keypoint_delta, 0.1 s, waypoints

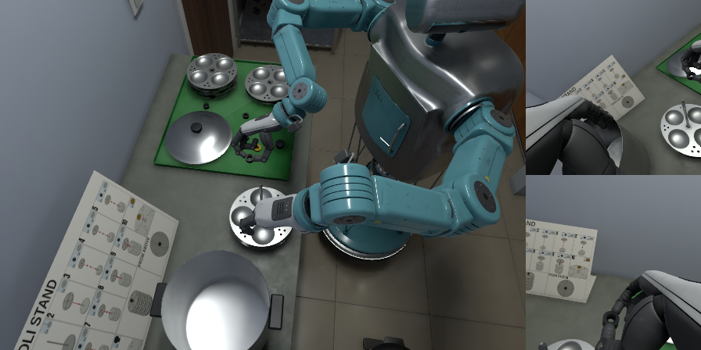R -51 762 503, -20 84 -50, -93 0 37, 8, tips 18 30 106, 18 62 108, 6 44 66. L 22 621 260, 12 99 8, 99 -11 -11, 96, tips 15 12 123, 21 -106 124, 4 -106 125. Base. Camera 989, -2 86 52, 100 2 0

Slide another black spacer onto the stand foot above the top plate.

R511486434519499499532499485t500504498i501493497m500501499 L501500501500500499500500498 B500500500
